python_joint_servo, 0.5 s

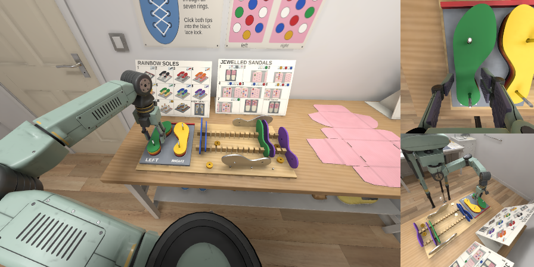R joints -84 105 82 107 74 94 -23, 636 225 65, 0 0 -100, -3 -100 0, 56. Torso joints 584. Base. Head 3 45. Camera 237 4 496, 71 4 -71, 5 -100 0
arm.servo_j([-1.471, 1.829, 1.423, 1.869, 1.283, 1.634, -0.402])
arm.gripper.move(0.056)
torso.move(0.584)
base.move(0.000, 0.000, 0.000)
head.move(0.051, 0.785)

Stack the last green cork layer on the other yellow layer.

arm.servo_j([-1.451, 1.894, 1.344, 1.816, 1.202, 1.703, -0.402])
arm.gripper.move(0.016)
